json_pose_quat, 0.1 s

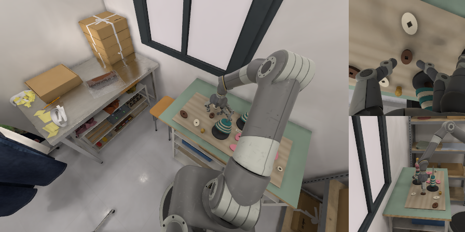R 636 -4 68, 0 0 -100, -21 -98 0, 50, tips 0 -38 176, 30 125 157, 0 36 178, -30 124 157. Base. Camera 10 170 869, 55 11 -83, 19 -98 0
{"arm": {"position": [0.636, -0.004, 0.068], "rotation": [0.001, -0.994, 0.107, 0.000], "gripper": 0.050, "thumb": [0.000, -0.038, 0.176], "index": [0.030, 0.125, 0.157], "middle": [0.000, 0.036, 0.178], "ring": [-0.030, 0.124, 0.157]}, "base": [0.000, 0.000, 0.000]}

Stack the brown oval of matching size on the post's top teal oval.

{"arm": {"position": [0.636, -0.004, 0.065], "rotation": [0.001, -0.994, 0.106, 0.000], "thumb": [0.000, -0.039, 0.176], "middle": [0.000, 0.035, 0.178]}}
